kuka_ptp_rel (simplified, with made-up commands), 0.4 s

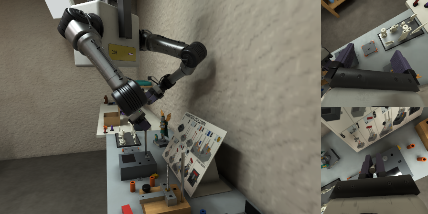R joints 47 5 -129 120 -5 -99 -70, 192 40 217, 60 25 -76, 39 -92 0, 12. L joints 78 -14 144 141 -90 -59 65, 57 278 322, -65 -40 -64, -20 91 -37, 94. Torso joints 700. Camera 725 -807 505, -46 87 -18, 88 47 0

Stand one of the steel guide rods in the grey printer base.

R: PTP_REL {A1 -2.29, A2 1.51, A3 1.54, A4 -1.37, A5 -2.08, A6 1.41, A7 -2.34}
R: GRIP(0.0)
